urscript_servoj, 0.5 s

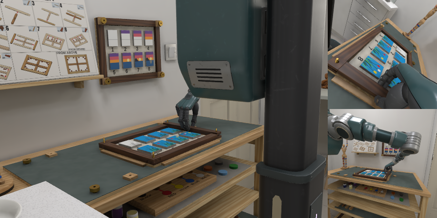R joints 48 74 -65 89 119 -70 -89, 437 -330 48, -1 1 -100, -1 100 1, 22, tips 15 28 124, 22 65 126, 6 65 125, -10 38 58, -22 42 51. Torso joints 700. Base. Camera -322 611 357, 68 -71 -19, -73 -69 -4
servoj([0.8456, 1.2905, -1.1375, 1.5487, 2.0707, -1.2196, -1.5504])
rq_move(197)
set_thumb([0.015, 0.028, 0.124])
set_index([0.022, 0.065, 0.126])
set_middle([0.006, 0.065, 0.125])
set_ring([-0.010, 0.038, 0.058])
set_little([-0.022, 0.042, 0.051])
set_torso([0.700])
set_base([0.000, 0.000, 0.0000])

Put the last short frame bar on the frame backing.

servoj([0.8423, 1.2933, -1.1343, 1.5393, 2.0767, -1.2256, -1.5623])
rq_move(236)
set_thumb([0.019, 0.063, 0.109])
set_index([0.021, 0.045, 0.119])
set_middle([0.005, 0.048, 0.118])
set_ring([-0.010, 0.037, 0.059])
set_base([0.000, 0.000, 0.0001])
